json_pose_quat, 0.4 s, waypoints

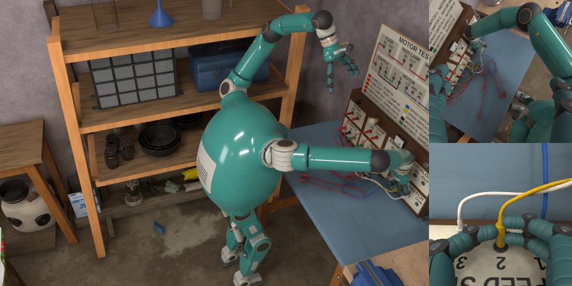R 594 -357 52, 19 -1 -98, 1 100 -1, 4, tips 0 -11 129, 12 10 131, -12 11 131. L 279 -173 613, 27 -46 -85, -93 -34 -11, 126, tips 0 75 145, 12 -74 147, -12 -74 147. Base. Camera -619 -1098 1350, 29 70 -66, 92 -38 0
{"right": {"position": [0.594, -0.357, 0.052], "rotation": [0.096, 0.005, 0.995, -0.007], "gripper": 0.004, "thumb": [0.000, -0.011, 0.129], "index": [0.012, 0.010, 0.131], "middle": [-0.012, 0.011, 0.131]}, "left": {"position": [0.279, -0.173, 0.613], "rotation": [0.110, 0.779, -0.564, 0.251], "gripper": 0.126, "thumb": [0.000, 0.075, 0.145], "index": [0.012, -0.074, 0.147], "middle": [-0.012, -0.074, 0.147]}, "base": [0.000, 0.000, 0.000]}

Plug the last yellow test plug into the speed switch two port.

{"right": {"position": [0.608, -0.360, 0.053], "rotation": [0.103, 0.008, 0.995, -0.005], "gripper": 0.000, "thumb": [0.000, 0.003, 0.119], "index": [0.012, -0.004, 0.123], "middle": [-0.012, -0.004, 0.123]}, "left": {"position": [0.283, -0.174, 0.612], "rotation": [0.111, 0.779, -0.564, 0.250]}}
